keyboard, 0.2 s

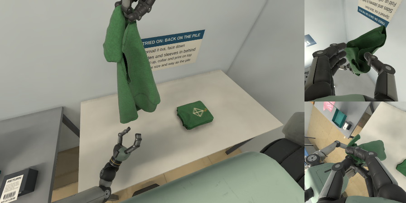R -61 97 369, -56 80 -19, 39 47 80, 0, tips 0 5 142, 23 -13 139, 0 17 152, -23 -14 139. L -102 608 287, 51 -45 73, -82 -2 57, 45, tips 0 32 145, 23 -30 146, 0 -31 147, -23 -31 146. Base. Head -18 50. Camera 856, 0 77 64, 100 0 0

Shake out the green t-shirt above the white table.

L> x1
